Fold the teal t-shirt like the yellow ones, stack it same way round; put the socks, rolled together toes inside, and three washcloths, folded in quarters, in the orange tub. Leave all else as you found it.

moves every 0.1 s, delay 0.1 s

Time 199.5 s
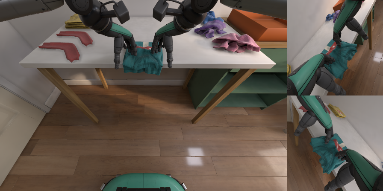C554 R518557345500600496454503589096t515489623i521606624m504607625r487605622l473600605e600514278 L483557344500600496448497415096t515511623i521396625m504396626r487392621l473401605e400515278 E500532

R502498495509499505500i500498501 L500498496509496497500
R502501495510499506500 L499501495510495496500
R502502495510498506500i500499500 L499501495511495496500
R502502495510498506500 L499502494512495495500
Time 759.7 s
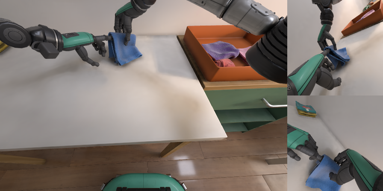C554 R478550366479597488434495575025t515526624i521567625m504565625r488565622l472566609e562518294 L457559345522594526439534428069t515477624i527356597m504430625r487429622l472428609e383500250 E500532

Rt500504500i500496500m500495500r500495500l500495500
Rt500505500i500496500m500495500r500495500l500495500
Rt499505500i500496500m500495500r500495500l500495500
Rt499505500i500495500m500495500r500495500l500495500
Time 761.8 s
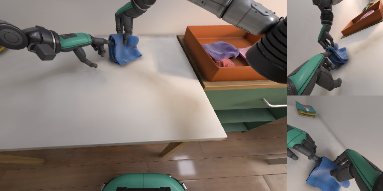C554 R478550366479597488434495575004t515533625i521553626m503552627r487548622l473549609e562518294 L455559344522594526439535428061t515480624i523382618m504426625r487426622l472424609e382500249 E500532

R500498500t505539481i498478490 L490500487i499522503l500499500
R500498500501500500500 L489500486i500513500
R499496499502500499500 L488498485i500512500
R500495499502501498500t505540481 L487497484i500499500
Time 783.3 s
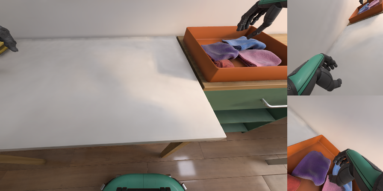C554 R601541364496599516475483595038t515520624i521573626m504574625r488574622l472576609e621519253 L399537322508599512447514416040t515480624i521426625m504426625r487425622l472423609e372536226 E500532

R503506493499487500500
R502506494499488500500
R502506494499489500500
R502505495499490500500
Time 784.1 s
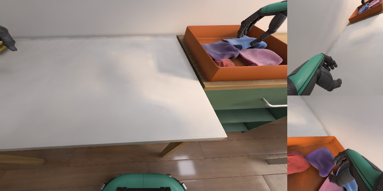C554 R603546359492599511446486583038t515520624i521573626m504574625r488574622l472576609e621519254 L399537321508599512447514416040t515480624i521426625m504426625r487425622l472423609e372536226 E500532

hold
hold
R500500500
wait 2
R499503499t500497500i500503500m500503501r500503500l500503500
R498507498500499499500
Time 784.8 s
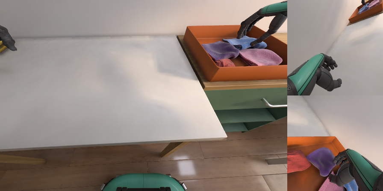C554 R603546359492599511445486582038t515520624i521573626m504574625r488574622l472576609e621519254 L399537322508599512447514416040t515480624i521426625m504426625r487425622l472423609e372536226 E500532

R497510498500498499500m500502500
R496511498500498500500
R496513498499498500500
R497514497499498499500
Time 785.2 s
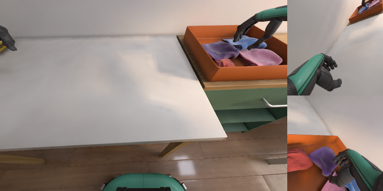C554 R601550358492599511443487581043t515517624i521576626m504576625r488577622l472578609e621521253 L399537322508599512447514416040t515480624i521426625m504426625r487425622l472423609e372536226 E500532

R498515498500498499500
R499515498500498499500
R498514498
R498512499499499500500
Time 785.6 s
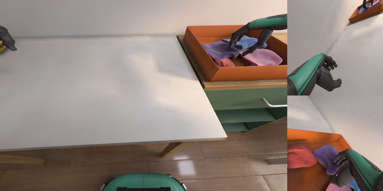C554 R600556357494599510440488579044t515517624i521576626m504576625r488577622l472578609e622523253 L399537322508599512447514416040t515480624i521426625m504426625r487425622l472423609e372536226 E500532

R499511499499499500500
R500509499
hold
R500502500
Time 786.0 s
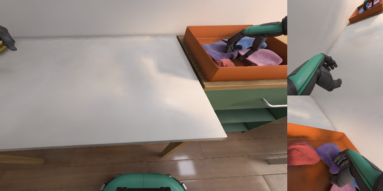C554 R600561357494599509439489579044t515517624i521576626m504576625r487577622l472578609e622524253 L399537322508599512447514416040t515480624i521426625m504426625r487425622l472423609e373536226 E500532

hold
hold
Rm500501501
hold
hold
Rr500500499
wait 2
R500502500i501500499
hold
Rr500500501
hold
Ri500500501
hold
Rm499501500
Rt500503500i500498500m500498500r500497500l500498500
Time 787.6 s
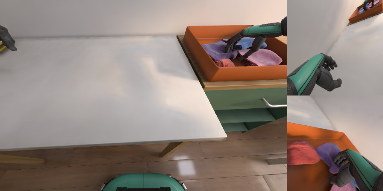C554 R600561357493599509439489579044t515517624i521576625m504576625r487577622l472578609e622524253 L399537322508599512447514416040t515480624i521426625m504426625r487425622l472423609e373536226 E500532

Rt500505500i500495500m500495500r500495500l500496500
Rt500505500r500495500l500496500
R500502499t500505500i500495500m500495500r500495500l500496500
Rt500504500i500495500m500495500r500495500l500495500
Rt500504500i500495500m500495500r500495500l500495500
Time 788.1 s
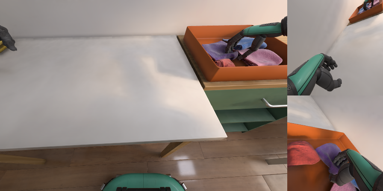C554 R600561357493599509439489579035t515522624i521572625m504572625r487572622l472574609e622524253 L399537322508599512447514416040t515480624i521426625m504426625r487425622l472423609e373536226 E500532

Rt500504500i500494500m500495500r500495500l500495500
Rt500504500i500494500m500495500r500495500l500495500
Rt500504500i500494500m500495500r500495500l500495500
Rt500505500i500494500m500495500r500495500l500494500
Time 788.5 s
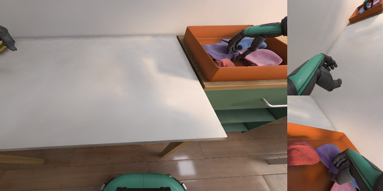C554 R600561357493599509439489579025t515527624i521566626m504566625r487566622l472568609e622524253 L399537322508599512447514416040t515480624i521426625m504426625r487425622l472423609e373536226 E500532

Rt500505500i500493500m500495500r500495500l500494500
Rt500505500i500493499m500495500r500494500l500494500
Rt500506500i500492499m500495500r500494500l500494500
Rt500507500i500491499m500495500r500494500l500494500
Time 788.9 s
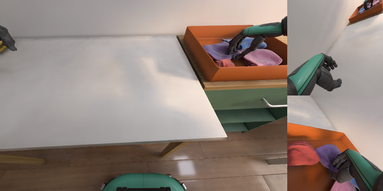C554 R600561357493599509439489579016t515530625i521561626m504561625r487560622l472561609e622524253 L399537322508599512447514416040t515480624i521426625m504426625r487425622l472423609e373536226 E500532

Rt500507499m500494499r500494500l500494500
Rt500509499i499496499m500494500r500494500l500494500
Rt500504499m500494500r500494500l500494500
R501502499t500505498i499496498m500498499
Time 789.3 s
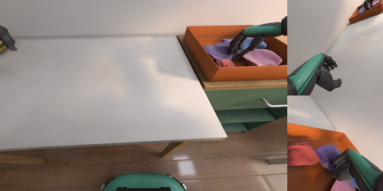C554 R600561357493599509439489579010t515533626i522558627m504558626r487553622l472553610e622524253 L399537322508599512447514416040t515480624i521426625m504426625r487425622l472423609e373536226 E500532

Rt502519494i499487496m500495497l501499500
R501503500t504532487i499481493m501492495
Rt505539481i498476490m501489494
hold
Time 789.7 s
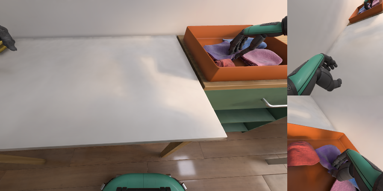C554 R600561357493599509439489579006t515536625i521556626m504557626r487549622l473550610e622524253 L399537322508599512447514416040t515480624i521426625m504426625r487425622l472423609e373536226 E500532

hold
hold
R501502499
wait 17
R500497500
R499493501
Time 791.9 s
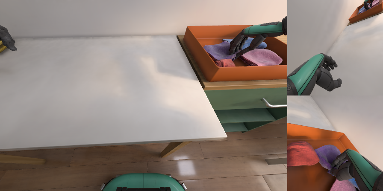C554 R600560357493599509439489579004t515537624i523556626m504557626r487549622l473550610e622524253 L399537322508599512447514416040t515480624i521426625m504426625r487425622l472423609e373536226 E500532

R498489502500499500500
R497486502501499501500
R497483502
R496481503501500501500
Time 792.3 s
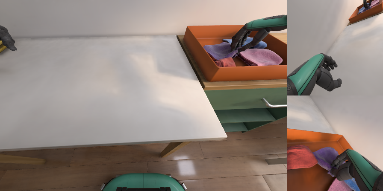C554 R599556358493599509439488578004t515538624i523556626m504557626r487549622l473550610e621523254 L399537321508599512447514416040t515480624i521426625m504426625r487425622l472423609e372536226 E500532

R495480505
R495479506502500501500
R494479507502500501500
R493479507502500502500
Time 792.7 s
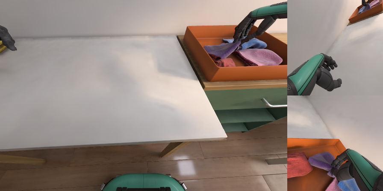C554 R597547360491599511439486578003t515538624i523556626m504557626r487549622l473550610e620521256 L399537322508599512447514416040t515480624i521426625m504426625r487425622l472423609e373536226 E500532

R492478508502500502500
R492477509502500502500
R492477509502500501500
R493478509502500501500e492489510
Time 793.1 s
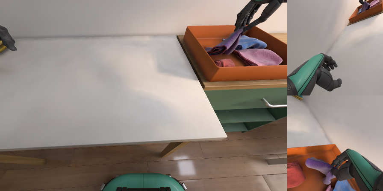C554 R593537364489598514439482578003t515538624i523556626m504557626r487549622l473550610e617519260 L399537322508599512447514416040t515480624i521426625m504426625r487425622l472423609e372536226 E500532

R493478509502501501500
R493477508502501501500
R494479507501501501500
R495479507501501501500
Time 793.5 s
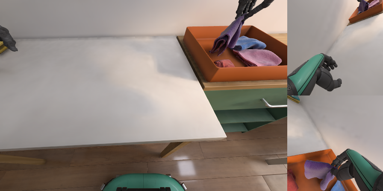C554 R590528368487598516440479578003t515538624i523556627m504557626r487549622l473550610e614515265 L399537322508599512447514416040t515480624i521426625m504426625r487425622l472423609e373536226 E500532

R495480507501501501500
R495482506501501500500
R496483505501501500500
R497485504501501500500
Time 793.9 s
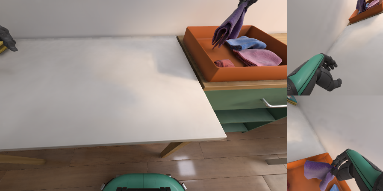C554 R588520371487598517442478578003t515538624i523556627m504557626r487549622l473550610e610511269 L399537322508599512447514416040t515480624i521426625m504426625r487425622l472423609e372536226 E500532

R497487504501501501500
R498489503
hold
R500498500
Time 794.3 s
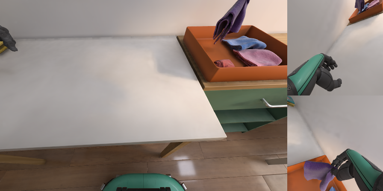C554 R587516373486597518443477579003t515538624i523556627m504557626r487549622l473550610e607509271 L399537322508599512447514416040t515480624i521426625m504426625r487425622l472423609e372536226 E500532

hold
hold
hold
hold
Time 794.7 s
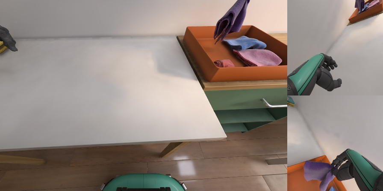C554 R587515373486597518443477579003t515538624i523556627m504557626r487549622l473550610e606509271 L399537322508599512447514416040t515480624i521426625m504426625r487425622l472423609e372536226 E500532

hold
hold
hold
hold
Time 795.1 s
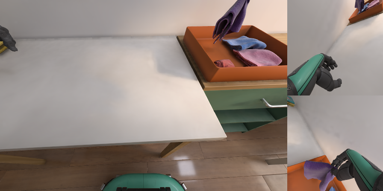C554 R587515373486597519443477579003t515538624i523556627m504557626r487549622l473550610e606509271 L399537322508599512447514416040t515480624i521426625m504426625r487425622l472423609e372536226 E500532

hold
hold
hold
hold
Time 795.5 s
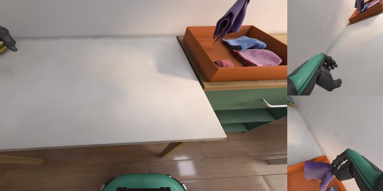C554 R587515373486597519443477579003t515538624i523556627m504557626r487549622l473550610e606509271 L399537322508599512447514416040t515480624i521426625m504426625r487425622l472423609e372536226 E500532

hold
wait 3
Li500491500
Li500485500
Li500485500
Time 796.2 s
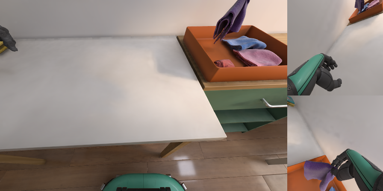C554 R587515373486597519443477579003t515538624i523556627m504557626r487549622l473550610e606509271 L399537322508599512447514416040t515480624i521424626m504426625r487425622l472423609e372536226 E500532

Li501485499
Li502485498
Li502485497
Li502486496
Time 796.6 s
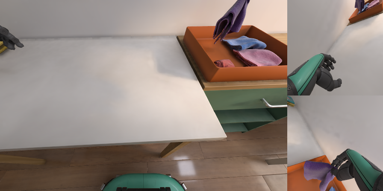C554 R587515373486597519443477579003t515538624i523556627m504557626r487549622l473550610e606509271 L399537322508599512447514416051t515480624i522404625m504426625r487425622l472423609e372536226 E500532

Li501486495
Li501486494
Li501486493
Li501487493
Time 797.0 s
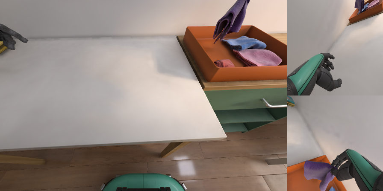C554 R587515373486597519443477579003t515538624i523556627m504557626r487549622l473550610e606509271 L399537322508599512447514416059t515481624i524388620m504426625r487425622l472423609e372536226 E500532

Li501487492
Li501488491
R498496500 L501500500i501491492
R496493500 Li501492492
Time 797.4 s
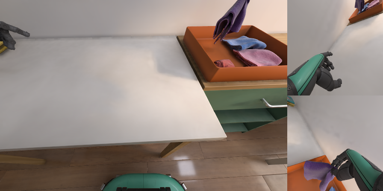C554 R587515373486597519443477579003t515538624i523556627m504557626r487549622l473550610e606509271 L399537322508599512447514416068t515481624i525369610m504426625r487425622l472423609e372536226 E500532

R494489500501500500500 L502500500i501491491
R493487500 L503500500i501492492
R492485499 L504500500501501500500
R491485499 L505501500
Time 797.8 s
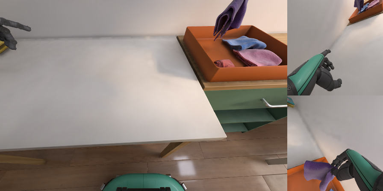C554 R585512373486597519443476578003t515538624i523556627m504557626r487549622l473550610e605507272 L400537322508599512447514416073t515481624i526360600m504426625r487425622l472423609e372536226 E500532

R488486500501501500500e496490499 L506501500
R485489500e498492498 L506501501500501499500
R484493499 L506501501501501499500
R482496500 L507501501502501499500
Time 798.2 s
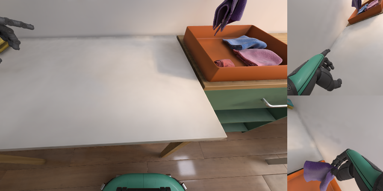C554 R580506373486597520443476579003t515538624i523556627m504557626r487549622l473550610e603503272 L403538322508599512446515417075t515481624i527356597m504426625r487425622l472423609e373536226 E500532

R478498501 L509502501
R475499501 L510502502501501499500
R472499500 L511503502501502499500
R470498500 L512504501502502499500
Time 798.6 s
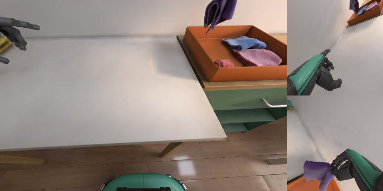C554 R571505373486597520443476579003t515538624i523556627m504557626r487549622l473550610e602503273 L406539323509599514445517418075t515481624i527356597m504426625r487425622l472423609e373536226 E500532

R468498500 L512504501502501499500
R467499501 L512505502502501498500
R466499500e492495504 L513505502502502498500
R467499500e491493504 L513505502
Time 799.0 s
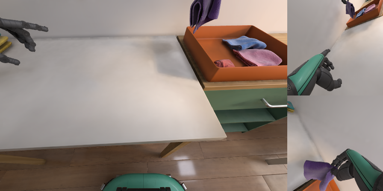C554 R557505374486597520443476579003t515538624i523556627m504557626r487549622l473550610e599502275 L412541324512598517444520420075t515481624i527356597m504426625r487425622l472423609e373537226 E500532

R467499500500500500500e489494506 L513505502501501499500
R467501500e489495506 L513505502502501499500
R467502499500500500500 L512505502502501499500
R467505499 L512506502501501498500
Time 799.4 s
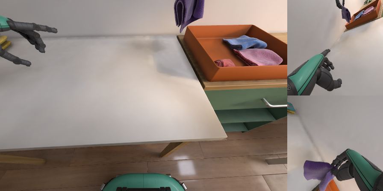C554 R544504374486597520443476579003t515538624i523556627m504557626r487549622l473550610e595499277 L417542325513597518442522421075t515481624i527356597m504426625r487425622l472423609e373537226 E500532

R467505500499500500500 L512506502501502499500
R468507500499500499500 L512506502502502499500
R468508500 L512506502502501499500
R468509500 L512507503501501499500
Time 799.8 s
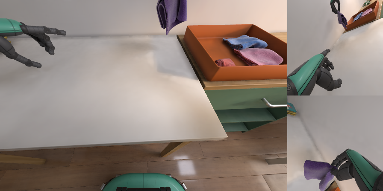C554 R528507373487597518443477579003t515538624i523556627m504557626r487549622l473550610e589498280 L423545326515597520441525423075t515481624i527356597m504426625r487425622l472423609e373537226 E500532

R469509499500500500500e487496505 L512507503501501499500
R470508499 L513506503502501499500
R471507499500500500500 L513506502502501499500
R473509499499500499500 L514506502501501499500
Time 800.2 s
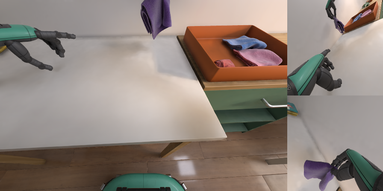C554 R514511373487598518443478579003t515538624i523556627m504557626r487549622l473550610e583498283 L428549328517596522440527425075t515481624i527356597m504426625r487425622l472423609e372535227 E500532

R474508500 L514506504501501498500
R474508500 L514505504502501498500
R475508499499500500500 L514505504
R477508499499500499500 L515505503501501499500
